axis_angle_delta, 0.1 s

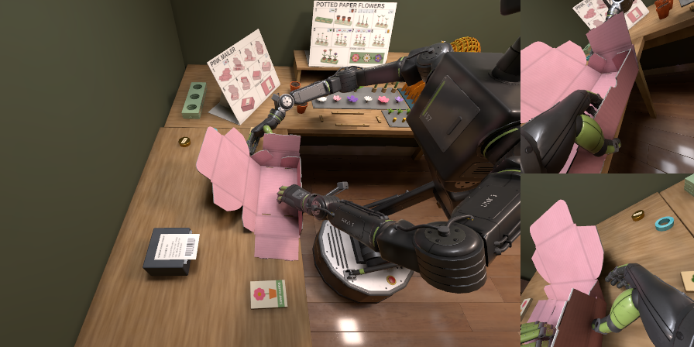R 598 -143 840, -4 90 -43, 95 -9 -28, 76, tips 14 0 124, 21 91 125, 4 91 125, -12 92 122, -28 93 108. L 477 75 792, -1 -19 -98, -64 76 -14, 62, tips 15 -11 124, 21 -85 126, 5 -91 124, -12 -85 121, -27 -82 109. Base. Camera 619 548 1533, -2 -63 -77, -100 0 2

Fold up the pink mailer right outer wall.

right position: 1.8 0.4 0.3; rotation: 0.17 0.64 0.75 8.3; gripper: 7.6; thumb: 0.3 0.1 0.1; index: 0.0 0.0 0.0; middle: 0.0 0.0 0.0; ring: 0.0 0.0 0.0; little: 0.0 0.1 0.0
left position: -0.8 0.3 -1.4; rotation: 0.53 0.84 0.09 3.1; gripper: 5.9; thumb: 0.0 0.0 0.0; index: 0.0 0.0 0.0; middle: -0.1 0.6 0.1; ring: 0.0 0.5 0.0; little: 0.0 0.0 0.0
base: 0.0 0.0 0.0
